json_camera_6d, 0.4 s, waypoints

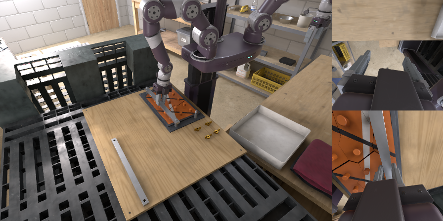R -32 -48 1144, -12 80 58, -86 21 -47, 24. L 878 -434 1202, 2 76 65, -87 34 -37, 94. Base. Camera 1672, -1 -76 -65
{"right": {"position": [-0.032, -0.048, 1.144], "rotation": [0.501, 0.558, -0.662, -0.857, 0.211, -0.471], "gripper": 0.024}, "left": {"position": [0.878, -0.434, 1.202], "rotation": [0.498, 0.561, -0.662, -0.867, 0.335, -0.368], "gripper": 0.094}, "base": [0.000, 0.000, 0.000]}

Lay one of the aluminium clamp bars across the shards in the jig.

{"right": {"position": [-0.031, -0.048, 1.145], "rotation": [0.501, 0.558, -0.661, -0.857, 0.211, -0.471], "gripper": 0.036}, "left": {"position": [0.878, -0.434, 1.202], "rotation": [0.498, 0.560, -0.662, -0.867, 0.335, -0.369], "gripper": 0.094}, "base": [0.000, 0.000, 0.000]}
